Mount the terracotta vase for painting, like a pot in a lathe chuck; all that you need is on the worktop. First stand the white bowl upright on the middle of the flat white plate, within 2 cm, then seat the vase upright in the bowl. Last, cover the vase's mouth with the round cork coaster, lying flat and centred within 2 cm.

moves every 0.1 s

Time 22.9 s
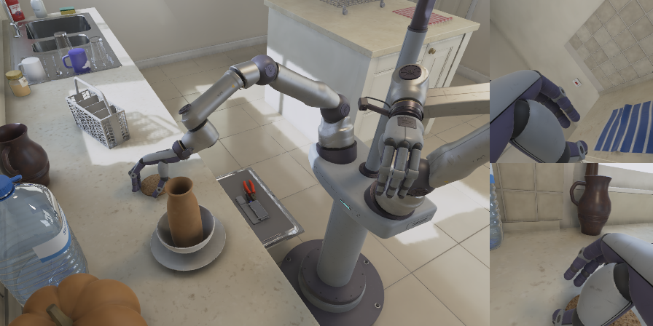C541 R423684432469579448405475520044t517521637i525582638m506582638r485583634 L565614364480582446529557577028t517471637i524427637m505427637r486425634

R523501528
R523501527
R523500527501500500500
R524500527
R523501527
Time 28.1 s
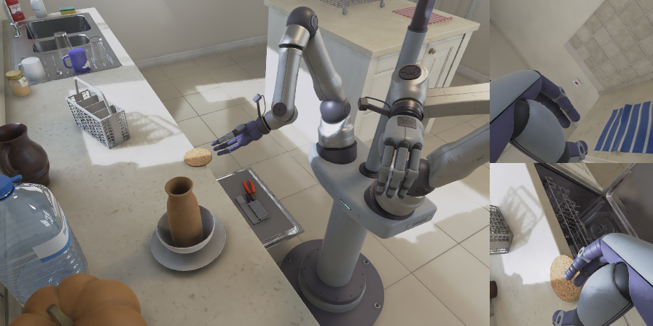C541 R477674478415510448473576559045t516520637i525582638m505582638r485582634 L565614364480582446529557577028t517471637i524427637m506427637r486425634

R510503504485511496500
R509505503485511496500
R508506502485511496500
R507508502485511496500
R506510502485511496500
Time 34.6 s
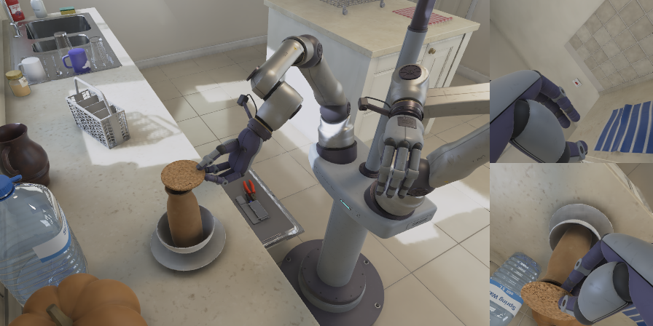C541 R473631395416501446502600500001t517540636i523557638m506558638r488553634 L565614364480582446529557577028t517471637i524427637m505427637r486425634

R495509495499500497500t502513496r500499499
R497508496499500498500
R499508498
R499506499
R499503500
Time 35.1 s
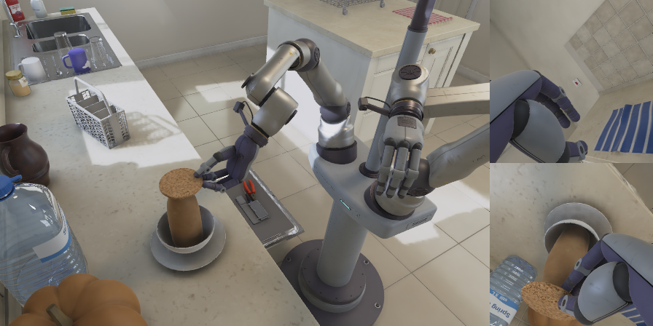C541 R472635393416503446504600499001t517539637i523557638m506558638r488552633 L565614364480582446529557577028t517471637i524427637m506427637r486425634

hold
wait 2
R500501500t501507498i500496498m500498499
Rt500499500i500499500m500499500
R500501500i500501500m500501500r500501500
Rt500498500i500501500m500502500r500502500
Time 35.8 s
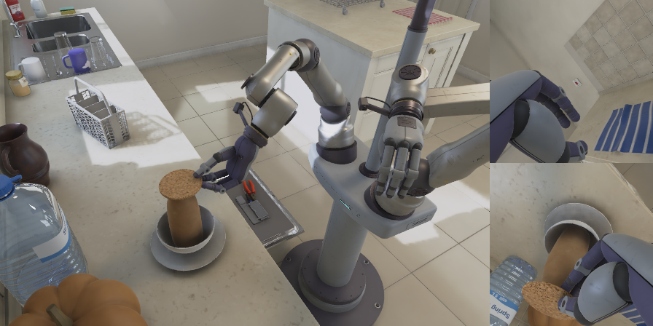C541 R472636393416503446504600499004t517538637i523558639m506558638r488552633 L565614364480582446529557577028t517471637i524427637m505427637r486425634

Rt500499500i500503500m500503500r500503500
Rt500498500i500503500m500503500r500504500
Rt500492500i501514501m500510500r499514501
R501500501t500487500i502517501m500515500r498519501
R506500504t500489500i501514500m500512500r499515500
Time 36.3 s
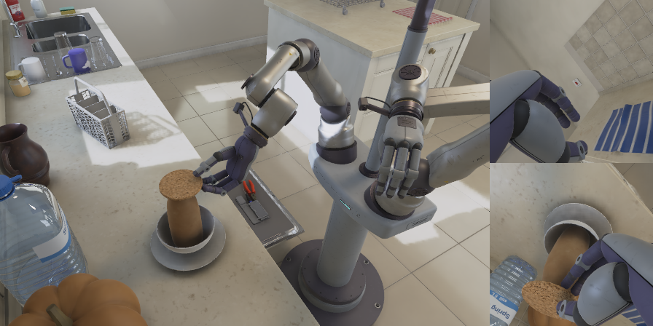C541 R472636393416503446504600499017t517533637i524567639m506566638r487561633 L565614364480582446529557577028t517471637i524427637m505427637r486425634

R513500509t500495500i501506499m500508500r499509500
R521500514r499506500
R527499518t500501500i500500499
R534499523
R537500525
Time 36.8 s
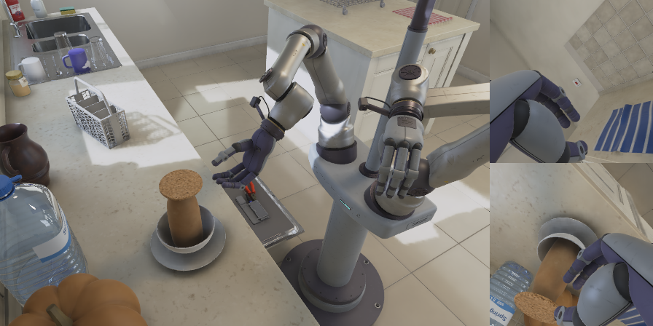C541 R482635400416503446504600499034t517526637i525576638m505576638r486577634 L565614364480582446529557577028t517471637i524427637m506427637r486425634

R534500524
R527500520
R520500514
R513500509
R506500504
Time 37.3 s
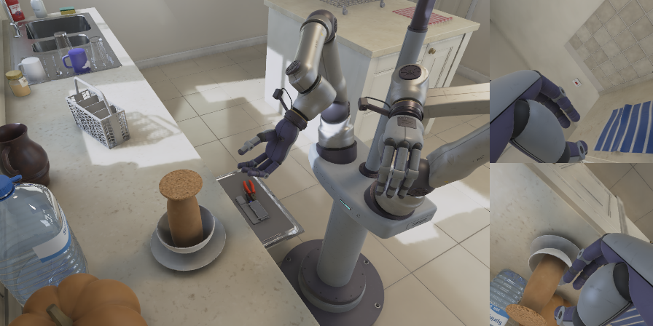C541 R498635411416503446504600499034t517526637i525576638m505576638r486577634 L565614364480582446529557577028t517471637i524427637m505427637r486425634

hold
R500500500
hold
hold
hold
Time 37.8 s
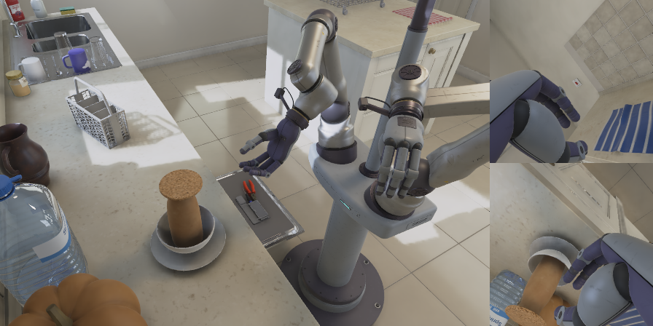C541 R499635411416503446505600499034t517526637i525576638m506576638r486577634 L565614364480582446529557577028t517471637i524427637m505427637r486425634

hold
hold
hold
hold
hold
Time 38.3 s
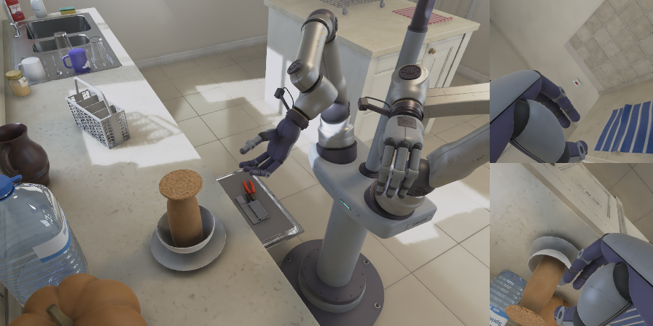C541 R499635411416503446505600499034t517526637i525576638m505576638r486577634 L565614364480582446529557577028t517471637i524427637m506427637r486425634

done
